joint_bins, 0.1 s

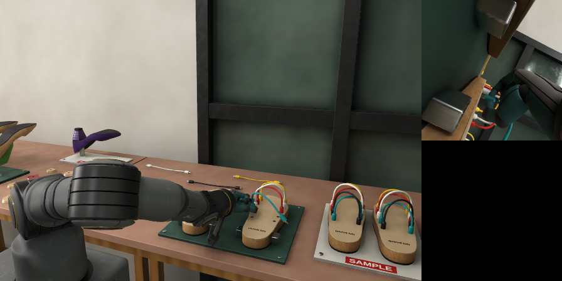R joints 119 66 72 129 -32 -23 -115, 442 -311 55, 59 -73 -36, 80 59 12, 0, tips 13 29 90, 15 46 92, 5 38 53. Torso joints 429. Base. Camera -371 -529 454, 89 38 -26, 39 -92 -1

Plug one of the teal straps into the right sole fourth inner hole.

128 128 128 128 128 128 128 0 128 128 128 128 128 128 128 128 128 128 128 128 128
